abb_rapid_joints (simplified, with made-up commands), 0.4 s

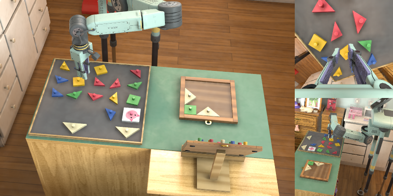R joints -44 110 81 121 68 87 -142, 596 -135 817, 0 1 -100, 90 -43 -1, 24. Torso joints 524. Base. Camera 1782 208 2022, -66 -4 -75, -9 100 3
MoveAbsJ [-44.3,110.3,81.3,121.5,68.1,87.0,-142.3], v10, fine, tool0;
g_MoveTo 23.9;
Set_torso [523.6];
Set_base [0.0,0.0,0.0];

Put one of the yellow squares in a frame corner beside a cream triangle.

MoveAbsJ [-38.7,110.1,84.0,120.6,69.8,84.7,-145.3], v100, fine, tool0;
Set_base [-0.1,0.2,0.0];
